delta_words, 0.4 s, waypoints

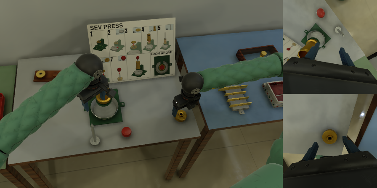R 254 1025 621, 0 100 0, 88 0 48, 80. L -125 853 539, 0 100 1, -72 0 -69, 66. Camera 1085, 5 82 56, 100 -6 0

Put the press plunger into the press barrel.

R right 0 L left 11 down 35 near 59 ccw 17
